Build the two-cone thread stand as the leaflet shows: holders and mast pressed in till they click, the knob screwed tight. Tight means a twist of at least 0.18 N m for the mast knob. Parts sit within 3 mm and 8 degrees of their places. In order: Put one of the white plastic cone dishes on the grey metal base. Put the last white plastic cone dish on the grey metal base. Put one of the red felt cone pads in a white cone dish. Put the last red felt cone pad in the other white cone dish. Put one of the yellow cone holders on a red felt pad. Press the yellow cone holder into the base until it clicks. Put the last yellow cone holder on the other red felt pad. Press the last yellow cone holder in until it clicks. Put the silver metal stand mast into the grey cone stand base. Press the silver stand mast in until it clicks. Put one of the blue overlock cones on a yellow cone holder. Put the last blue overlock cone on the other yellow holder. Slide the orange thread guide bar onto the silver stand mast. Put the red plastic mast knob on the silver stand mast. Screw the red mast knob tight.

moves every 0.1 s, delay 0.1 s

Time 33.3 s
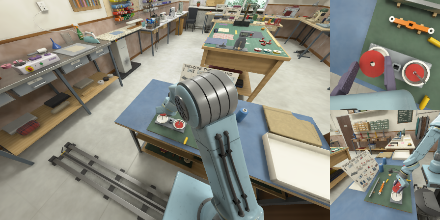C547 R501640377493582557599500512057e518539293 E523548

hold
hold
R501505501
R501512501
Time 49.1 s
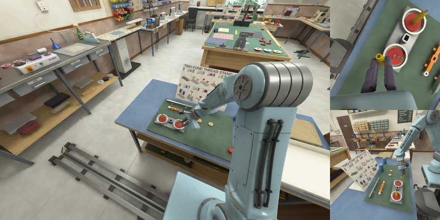C547 R525639355436577505479477595014e556536301 E523548

R498486518489514521500
R497487518489514521500
R498489516490513521500
R499495513492512519500
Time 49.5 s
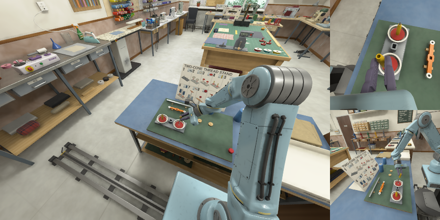C547 R524633362417554509504490599014e566542307 E523548

R499502510493510516500
R499504505496505509500
R500502502498502503500
hold
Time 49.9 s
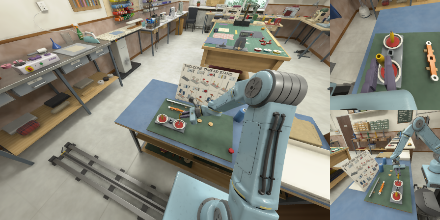C547 R524634365410542514515499599014e571546311 E523548

hold
R501504500
R501506500
R501507500
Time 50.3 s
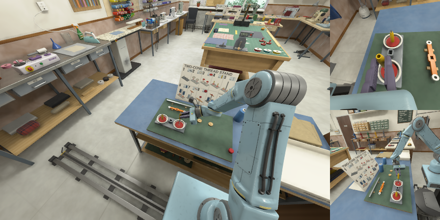C547 R524636365410542514515499599014e571547311 E523548

R500507500
R500510500
R500514500
R500518500
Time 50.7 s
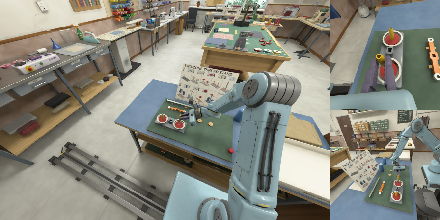C547 R524640365410542514515499599014e572550314 E523548

R500520500
R500520500
R500519500
R500514500
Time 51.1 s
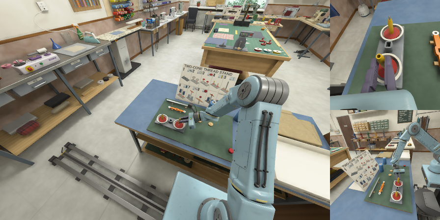C547 R524648365410542514515499599014e573555319 E523548

R500510500500500501510
R500505500500500500506
hold
hold
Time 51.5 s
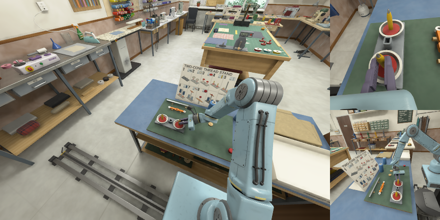C547 R524651365410542514515499599014e573557320 E523548

hold
hold
R500498501
R500489502
